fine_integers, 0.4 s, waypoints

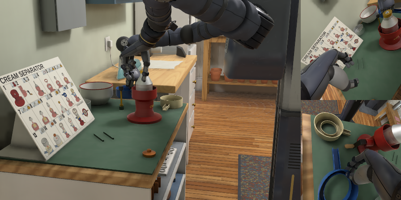R 554 -338 80, 20 -19 -96, -71 65 -27, 0, tips 15 40 124, 24 53 125, 6 54 125, -10 43 56, -22 42 51. L 432 108 248, 0 0 -100, -89 45 0, 39, tips 15 -19 124, 23 -74 125, 6 -74 125, -10 -41 66, -21 -40 59. Base. Camera 156 1319 517, 18 -95 -27, -98 -19 0
55439,-33775,7992,-12098,27509,-3847,0,1509,3987,12390,2369,5314,12485,565,5381,12491,-993,4309,5572,-2172,4161,5106,43187,10806,24792,16426,-26777,-53,3936,1547,-1950,12410,2330,-7389,12518,646,-7383,12516,-957,-4059,6593,-2107,-3957,5926,0,0,0

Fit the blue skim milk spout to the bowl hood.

53801,-27586,21230,-5814,30042,-4241,8,1631,5584,11785,2205,4617,12196,536,4705,12181,-1005,4338,5550,-2126,4121,5173,43169,10815,24778,16427,-26779,-49,3960,1588,-2001,12411,2321,-7385,12517,649,-7377,12519,-960,-4061,6551,-2085,-3959,5929,2,-4,-4
